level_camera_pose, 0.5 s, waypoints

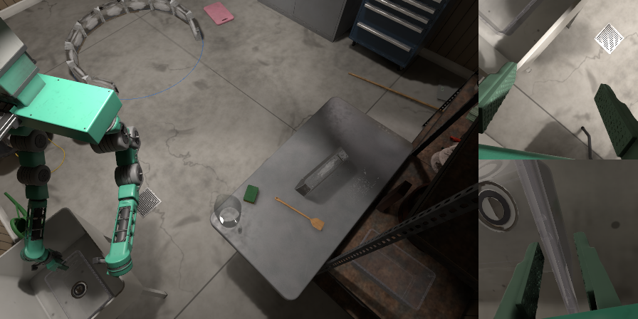R -998 1599 189, 14 98 -15, -70 21 68, 34. L -556 1254 169, -41 90 14, 27 -3 96, 90. Base. Camera 2233, -2 88 47, 100 2 0
R251900297514598485430521568034 L361814292459590514527497596090 B500500500

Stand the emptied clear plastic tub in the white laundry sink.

R250873301514598485430521568039 L361814292459590514527497596091
